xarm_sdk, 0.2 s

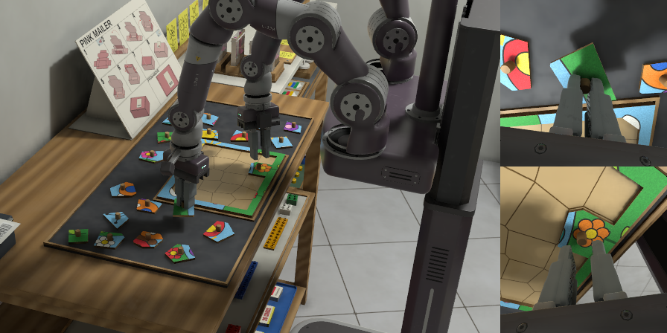R 330 -48 63, -14 15 -98, -75 -66 0, 20. L 419 220 60, 0 0 -100, 97 -26 0, 10. Base. Camera -156 1605 1041, 25 -82 -51, -95 -32 4
right.set_servo_cartesian([329.6, -48.4, 62.9, 179.9, 11.9, -48.8])
right.set_gripper_position(184)
left.set_servo_cartesian([419.2, 219.5, 59.9, 179.8, -0.2, 75.0])
left.set_gripper_position(94)
base.move(0.0, 0.0, 0.0)

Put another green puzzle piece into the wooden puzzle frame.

right.set_servo_cartesian([330.1, -48.4, 62.8, 179.8, 12.0, -48.8])
left.set_servo_cartesian([420.3, 219.8, 59.4, 179.9, -0.2, 75.0])
left.set_gripper_position(0)
base.move(0.0, 0.1, 0.0)
